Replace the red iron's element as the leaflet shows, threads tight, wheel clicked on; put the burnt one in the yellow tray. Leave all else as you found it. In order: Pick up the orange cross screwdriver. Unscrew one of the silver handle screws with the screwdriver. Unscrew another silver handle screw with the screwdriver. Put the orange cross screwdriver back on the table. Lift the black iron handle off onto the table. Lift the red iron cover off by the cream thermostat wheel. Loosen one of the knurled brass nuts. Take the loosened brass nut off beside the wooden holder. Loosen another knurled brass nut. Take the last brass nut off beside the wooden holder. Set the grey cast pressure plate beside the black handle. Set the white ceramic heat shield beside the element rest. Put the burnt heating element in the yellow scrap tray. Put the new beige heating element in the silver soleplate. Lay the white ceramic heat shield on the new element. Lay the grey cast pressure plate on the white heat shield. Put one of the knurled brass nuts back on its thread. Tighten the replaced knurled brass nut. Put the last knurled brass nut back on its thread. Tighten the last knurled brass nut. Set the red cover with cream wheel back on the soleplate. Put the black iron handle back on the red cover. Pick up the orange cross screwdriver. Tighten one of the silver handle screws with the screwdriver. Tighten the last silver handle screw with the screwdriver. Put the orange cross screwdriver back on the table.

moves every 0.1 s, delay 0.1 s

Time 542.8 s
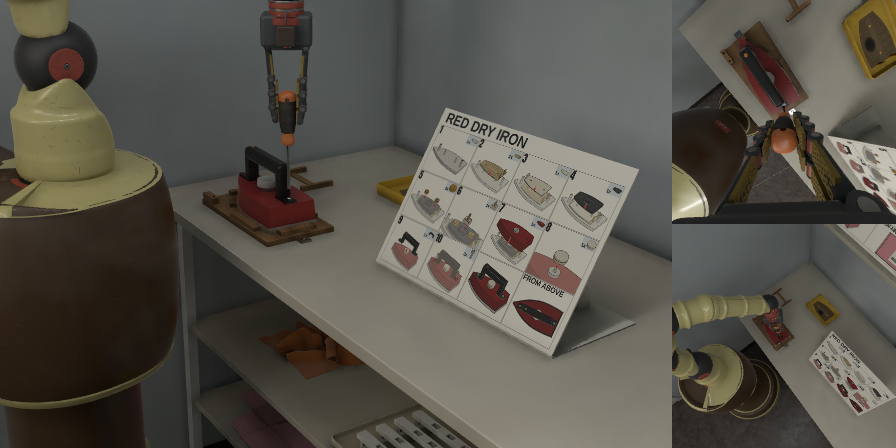C522 R480616678500600500599500512031e410478638

R500499499500442500500
R500499499500442500500
R500498499500442500500
R500498498500442500500
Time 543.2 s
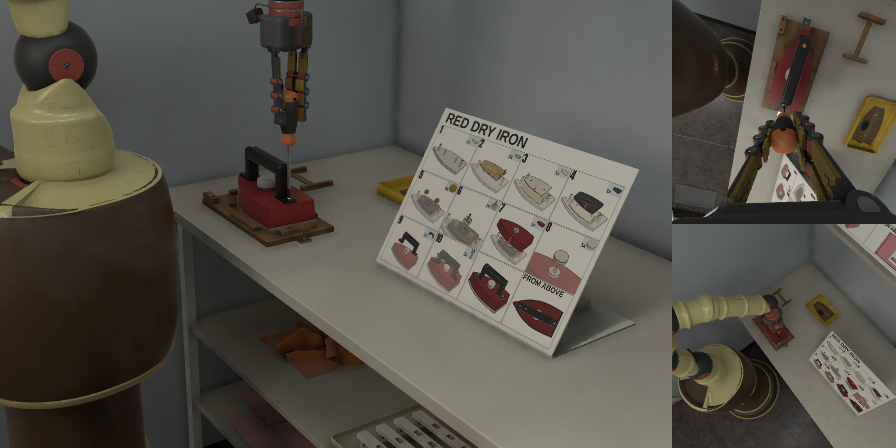C522 R480616678500600500554500584031e410478638

R500498498500442500500
R499499499500441500500
R499499499500441499500
R500498499500442499500
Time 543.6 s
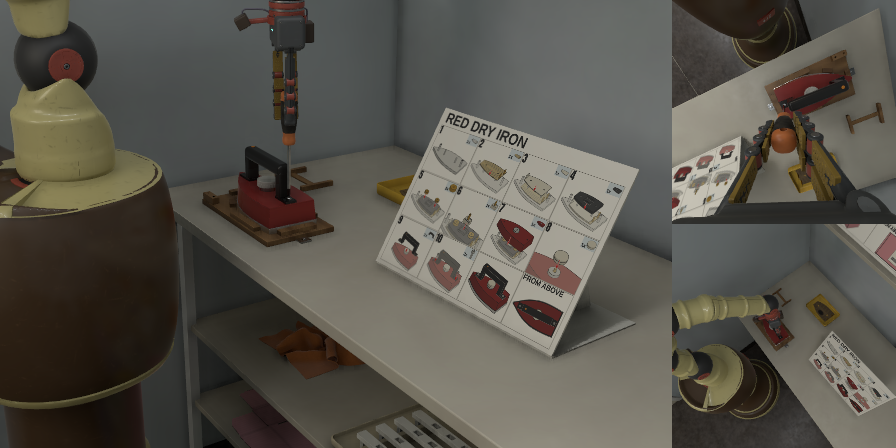C522 R480616678500600500469500595031e410478638

R500498499499442500500
R500498499499442500500
R500499499500442500500
R500498499500442500500
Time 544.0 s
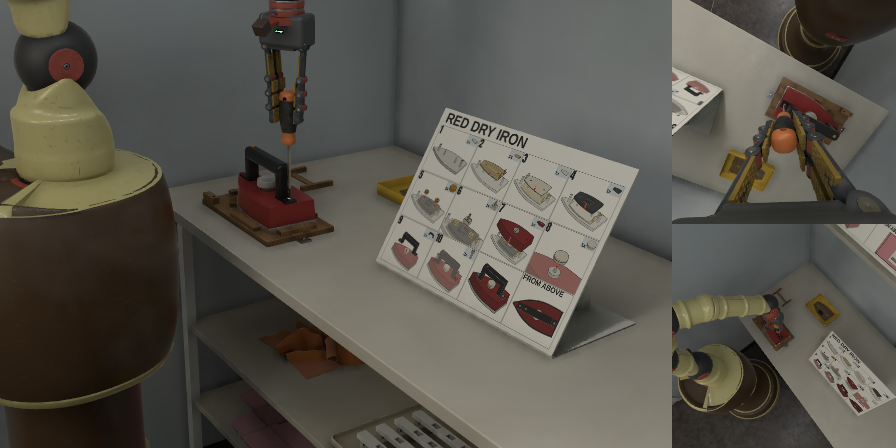C522 R480616678500600500407500537031e410478638

R499498499500442500500
R499499500500442500500
R499500499500442500500
R500501499500445500500
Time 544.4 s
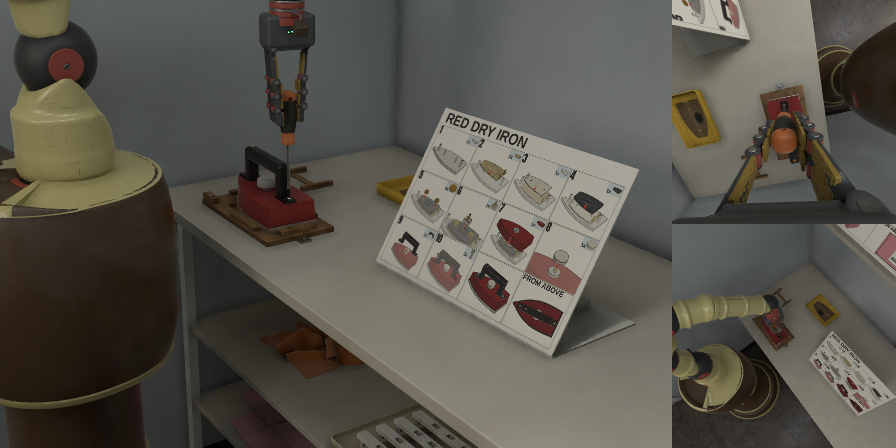C522 R480616678500600500412499452031e411478639

R500502499500466500500
R500504499500488499500
hold
hold
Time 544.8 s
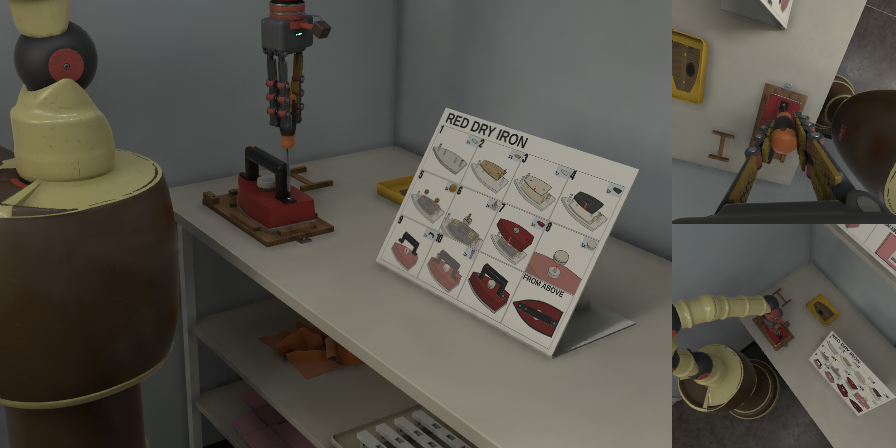C522 R480617678500600500440500420031e411479639

hold
R500501499500524500500
R500501499500548500500
R499501498500557499500
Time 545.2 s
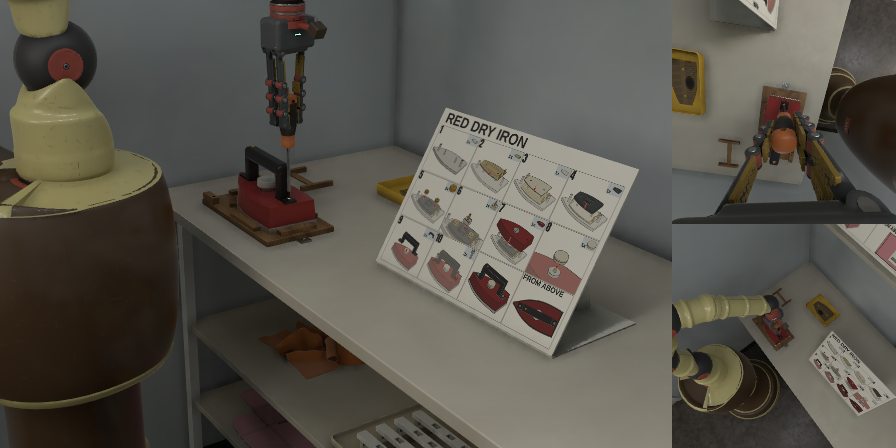C522 R480617678499600500422499437030e412479639

R499501498500558499500
R499501498501558499500
R499501498501558500500
R499501499500558500500
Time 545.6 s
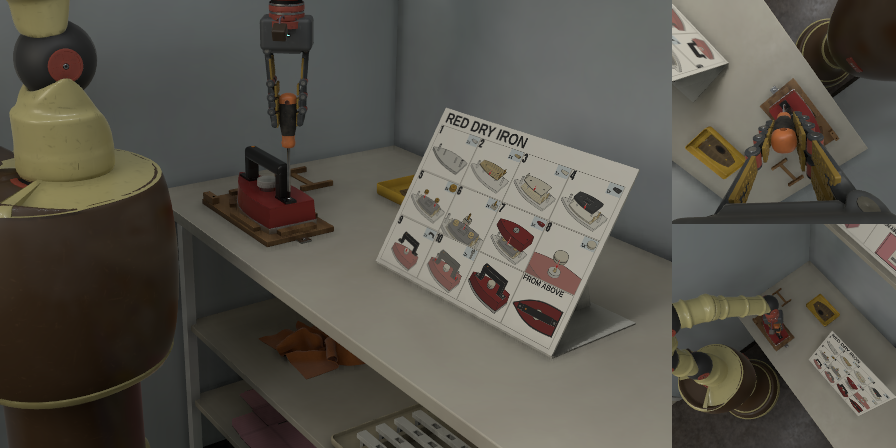C522 R480617678500600500402500518030e411479639

R499501499500559500500
R499501499500559499500
R499501498501559499500
R499501498501559499500
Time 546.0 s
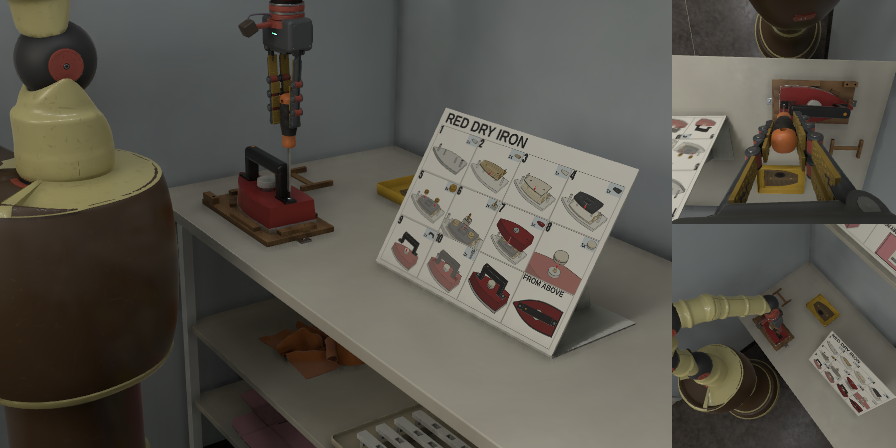C522 R480617678500600499449500586030e412479639

R499501498501559500500
R500501499500560500500
R499501499500560500500
R499501499500560499500
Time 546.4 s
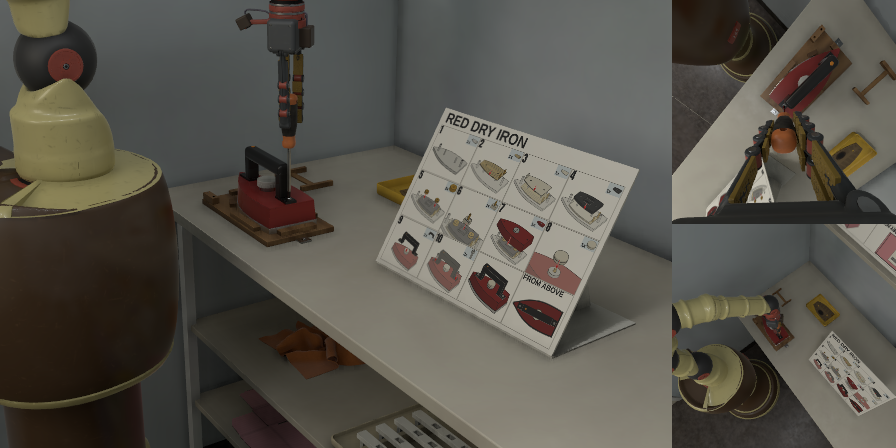C522 R480617678499600500531500595030e412479639

R499501499500557499500
R499501499500537499500
hold
R499501498501506500500
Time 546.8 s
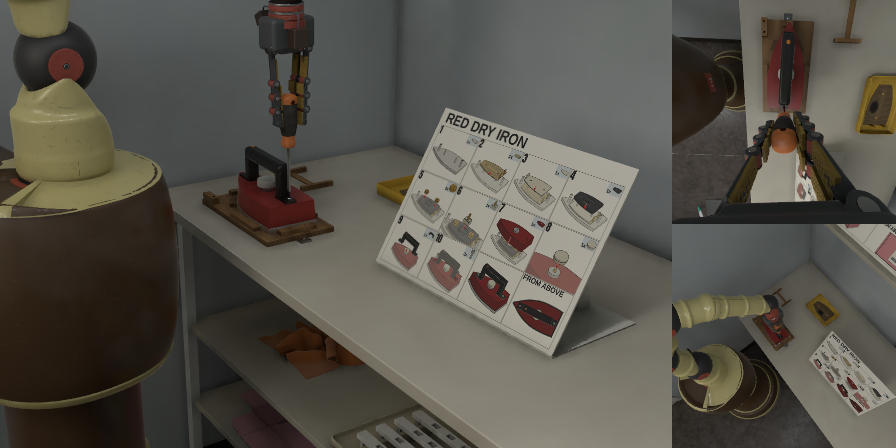C522 R480617678500600499580500560031e411479639

hold
hold
R499501499500499500500
R500501499500495500500
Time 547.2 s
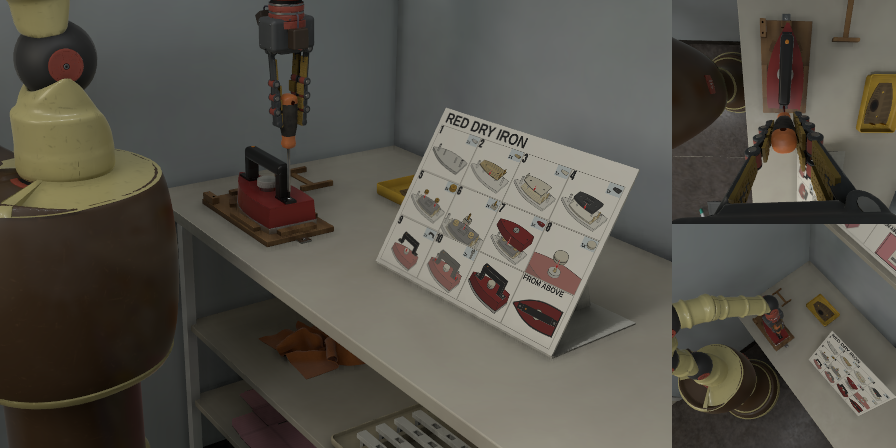C522 R480617678500600500580500560031e411479639

R499501499500496500500
hold
hold
hold
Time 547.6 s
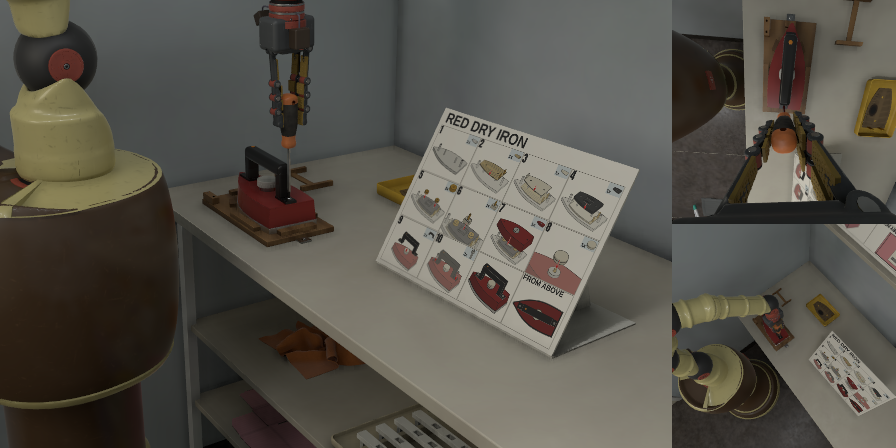C522 R480617678500600500577500564031e411479639

R499494499
R500487498500499499500
R502479492499493499500
R504476485498484498500
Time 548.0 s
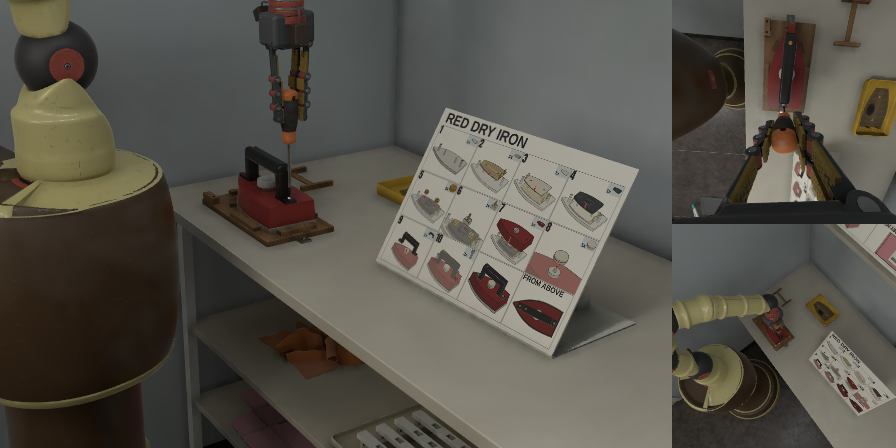C522 R480614678500600500576500565031e410478638

R510485474497471496500
R515498465496460494500
R517507462496455492500
R516510462496455491500
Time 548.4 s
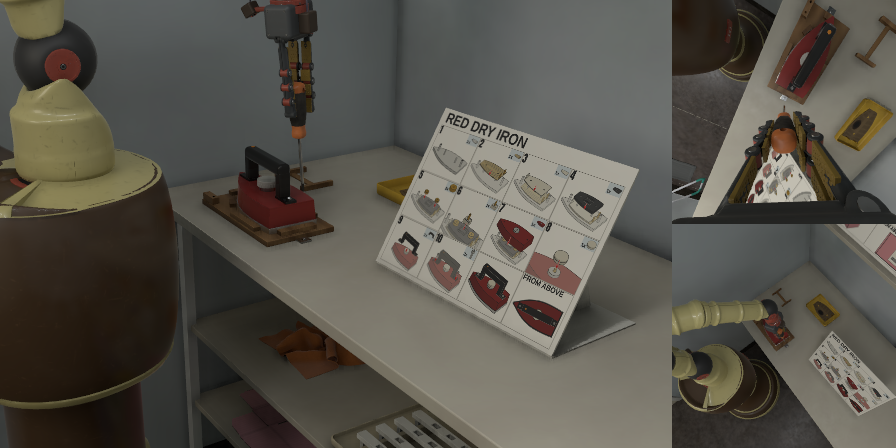C522 R485610666508600498537499593031e404477634

R514509465498460492500
R512508470499466493500
R511507474500469494500
R510507476500470494500
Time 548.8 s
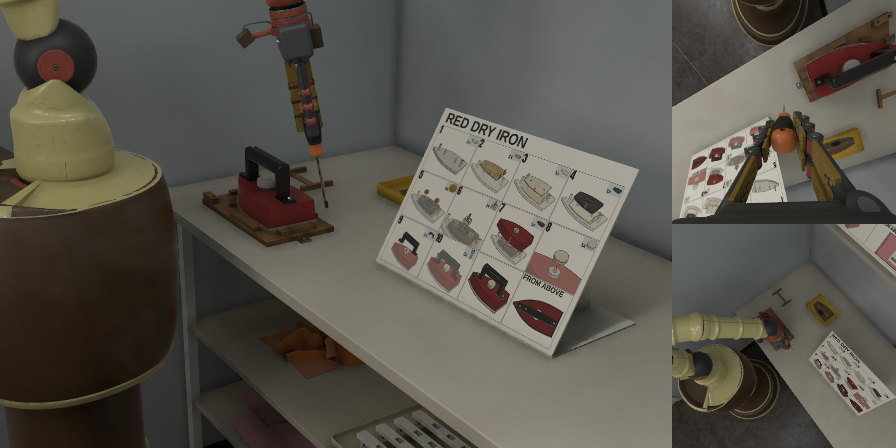C522 R491615652518598505480499598031e402477630

R509507476501472495500
R508506477502474495500
R508505478502474495500
R509505477502472495500
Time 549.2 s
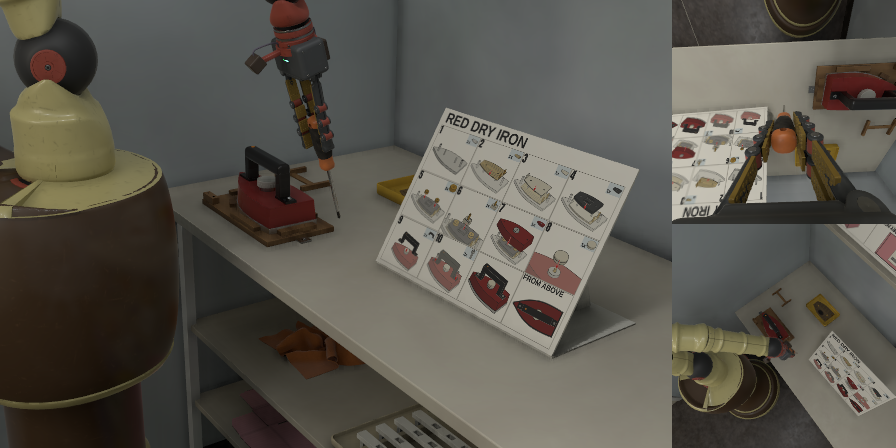C522 R495618643521596517442499581031e404478628

R509506476503470496500
R509507475503470497500
R510508473503468496500
R512509468505462497500
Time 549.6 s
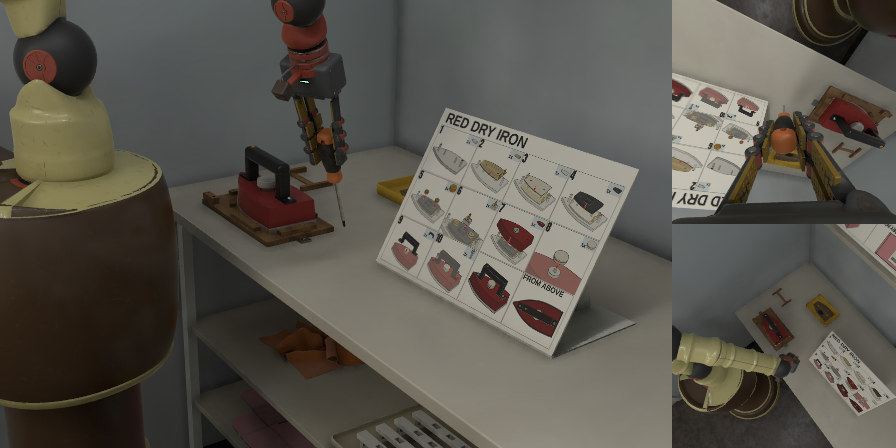C522 R499621632515594530412499548031e413483624

R513511464507456498500
R514512462508454499500
R513514463507455500500
R510517471505465500500
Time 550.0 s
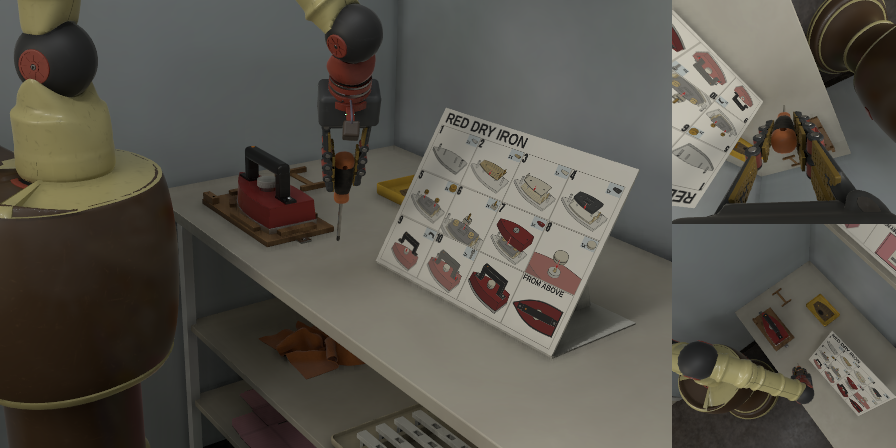C522 R506627616492589545401499484031e434493612

R505521482503476500500
R500521492501487500500
R498518498
R498512500
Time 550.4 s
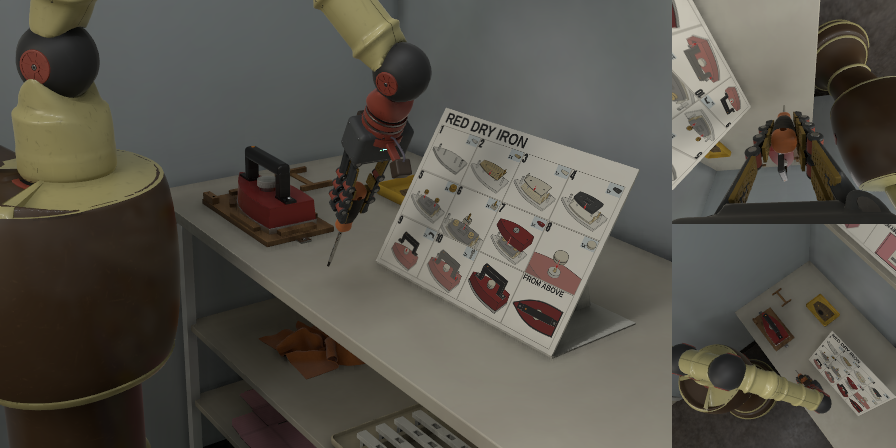C522 R508636609477587544411500454031e451504605

R499507500
Re494518502
Re493517503
Re492516503
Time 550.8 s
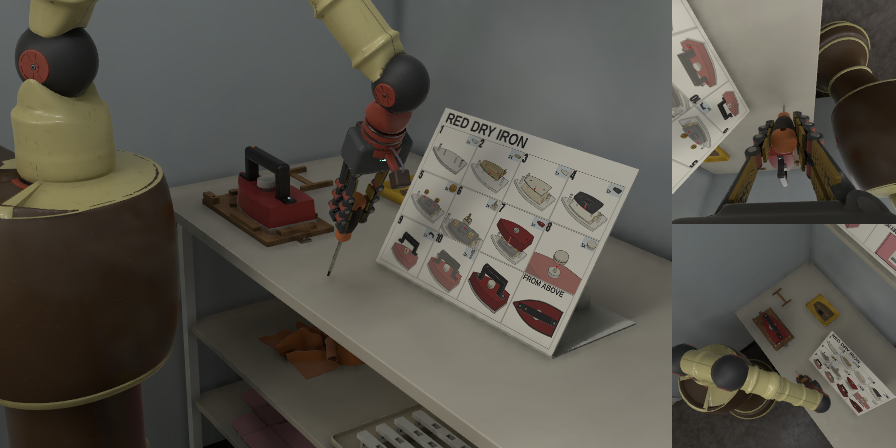C522 R508640609477587544411500455031e453506604

Re492516503
R498498500501500500500
hold
R499499500500500500507
hold
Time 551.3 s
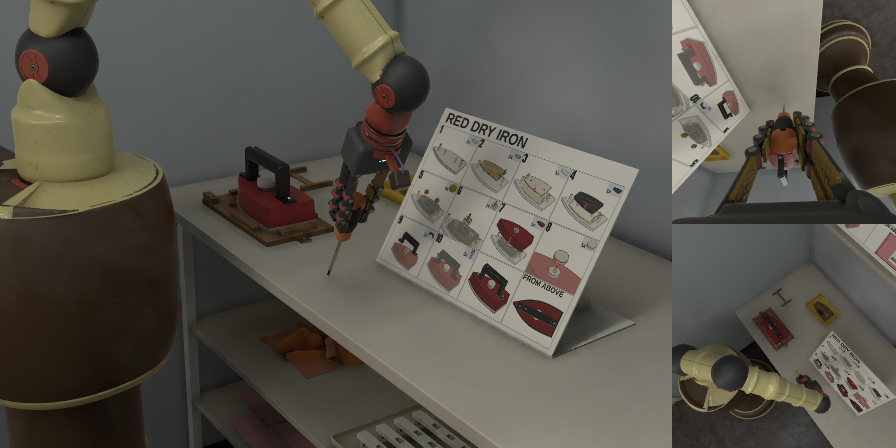C522 R508640609477587545411500455031e453506604

R499499499
R501501494498500498500
R504505489495500497500
R507510485492500496500
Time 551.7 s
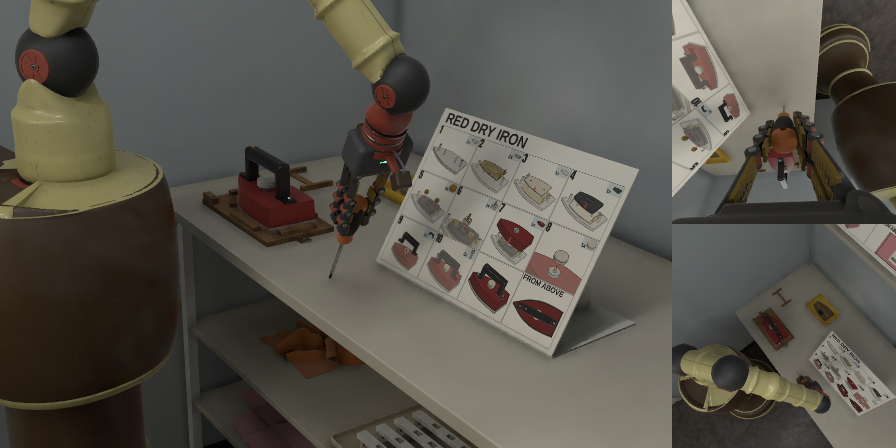C522 R509641607479588542411500455031e453506604

R508514483490500495500
R508516484490500495500
R507517485490500495500
R507518485490500494500
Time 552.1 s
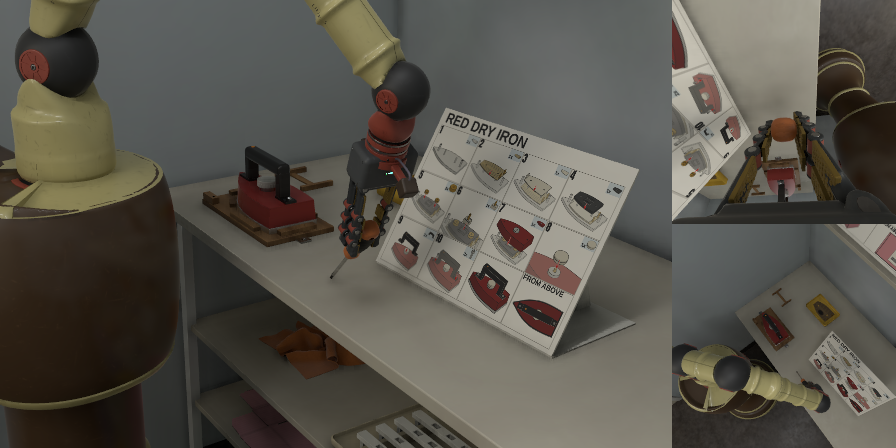C522 R513647601484594531411500454031e454508604

R506520487490500494500
R505521488490500494500
R504522490490500495500
R503522492490500495500
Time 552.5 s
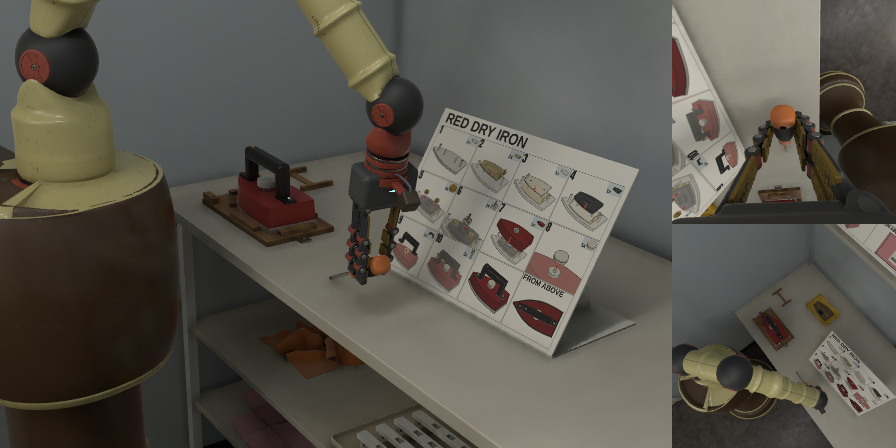C522 R516657595491598518411500454031e455510605

R502523493490500494500
R501524495490500494500
R500521497491500495500
R500515499494500497500
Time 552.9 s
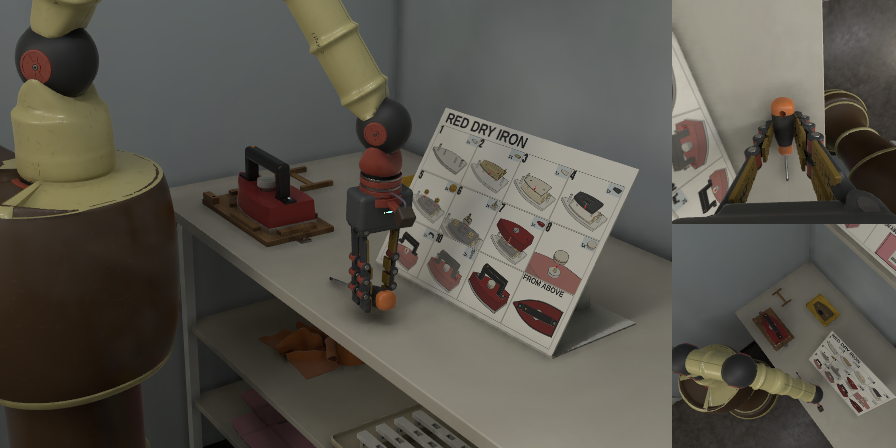C522 R517668592498600504411500454031e457514607

R499508500
R499502500499500499500
R499499500
hold
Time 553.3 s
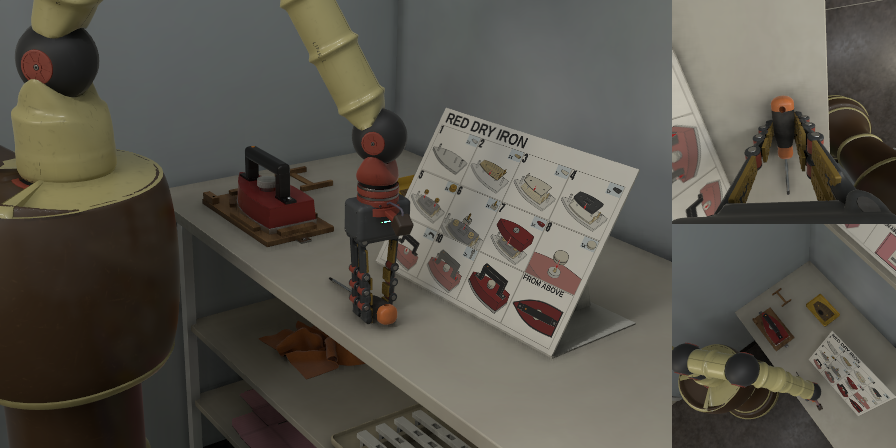C522 R517671592500600501411500454031e459516608

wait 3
R498498500
hold
hold
R499498500499500500517
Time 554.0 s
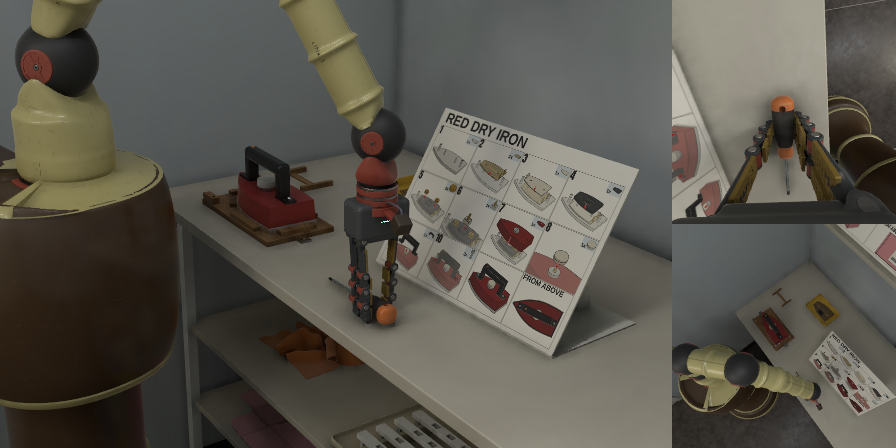C522 R517671592500600500411500454031e459516608

hold
hold
hold
hold
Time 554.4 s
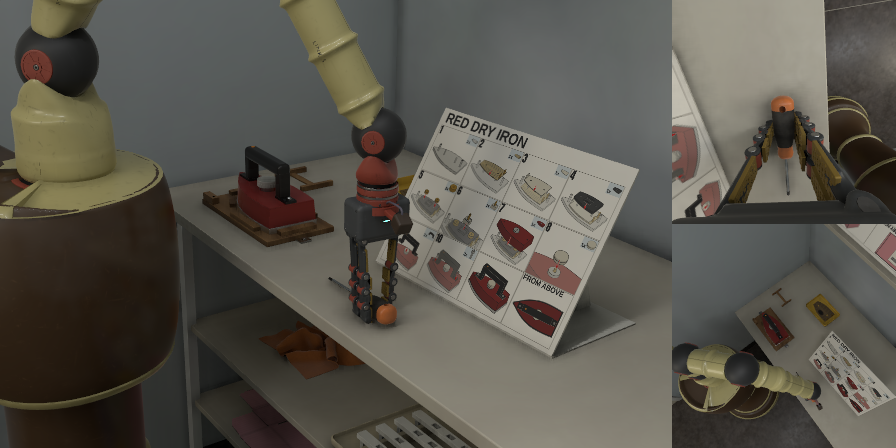C522 R517671592499600500411499454031e459516608

hold
hold
hold
hold
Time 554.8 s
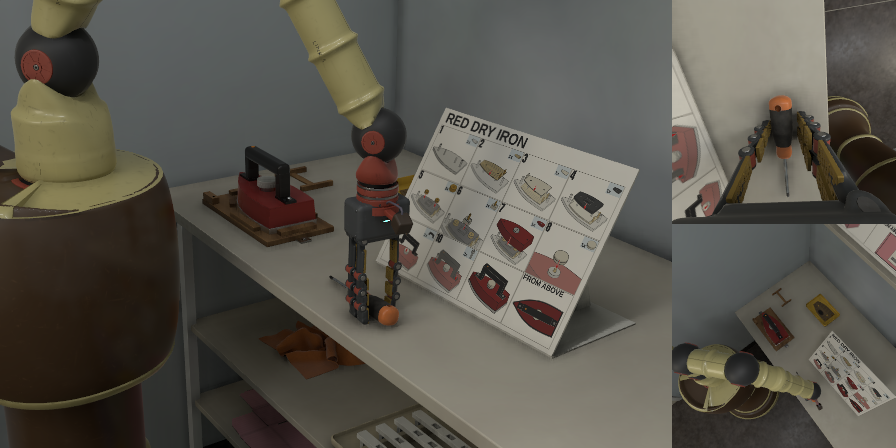C522 R517671592500600500411500454047e459516608

hold
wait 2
R498492500
R498483500
R499471500
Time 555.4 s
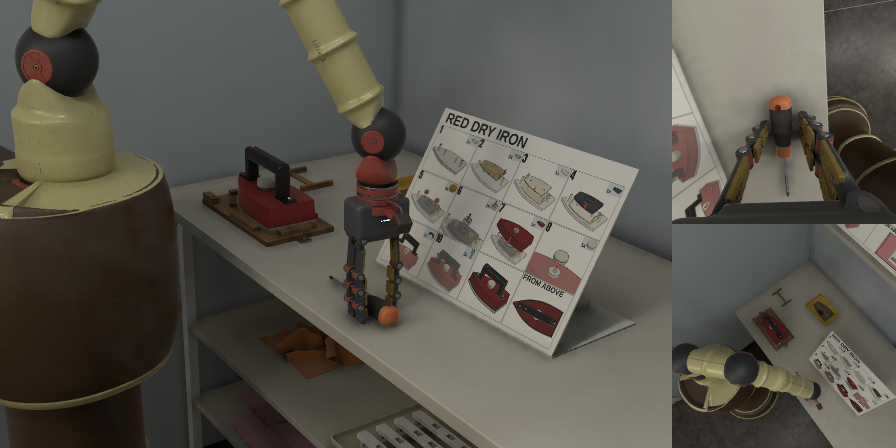C522 R517670592500600500411499454048e458515608

R497462501501500500540
R491456502501500500540
R482455504500500500540
R471455506500500500540
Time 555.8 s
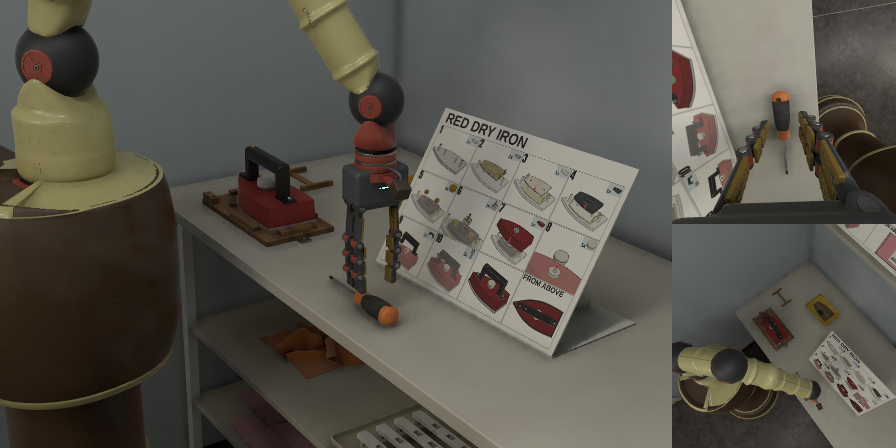C522 R516656592500600500411500454048e450506610

R462456508500500501540
R458459509500500501540
R460463508500500501540
R470472506501500502540
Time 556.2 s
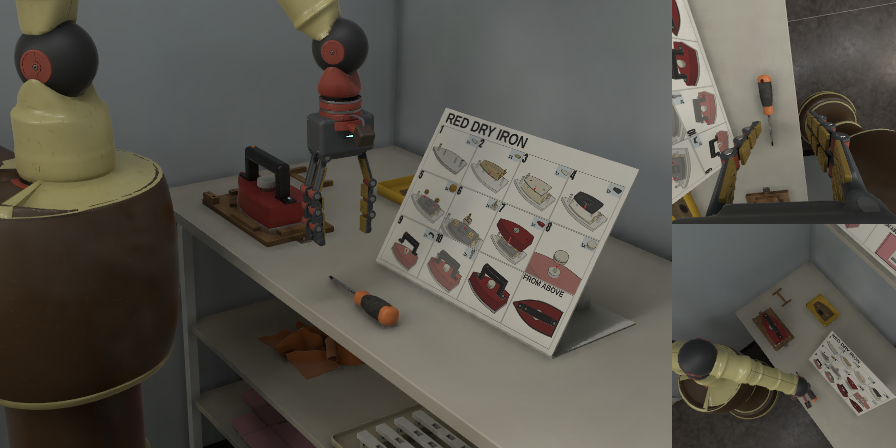C522 R501637595501600499411501454079e430492616

R482482504501500502540
R492492501500500501536
R497498500500500501500
R498499500
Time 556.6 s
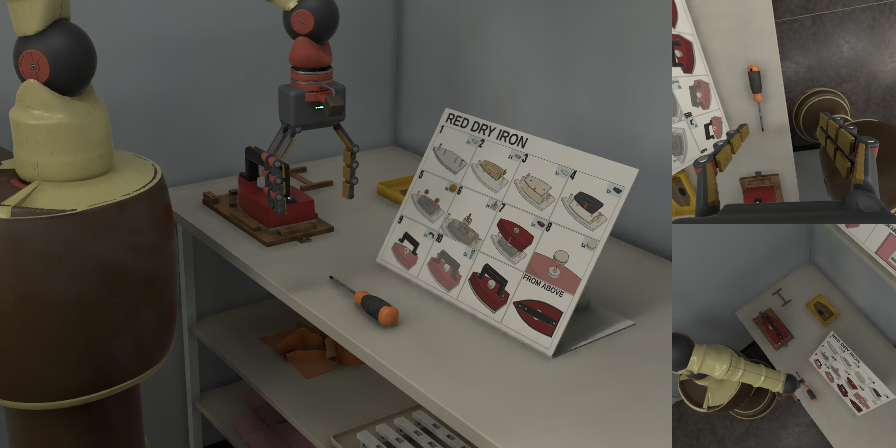C522 R493629597501600500411500454114e420487618

hold
hold
hold
hold
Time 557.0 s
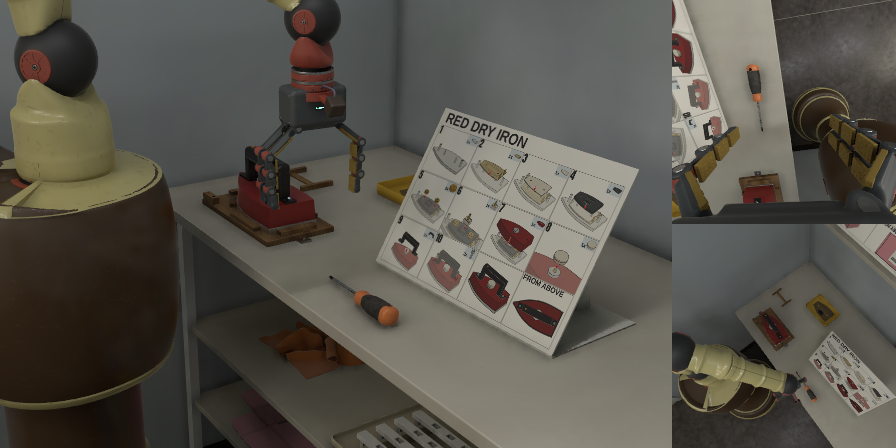C522 R493629597500600500411500454132e420487618

R498498500
hold
hold
hold
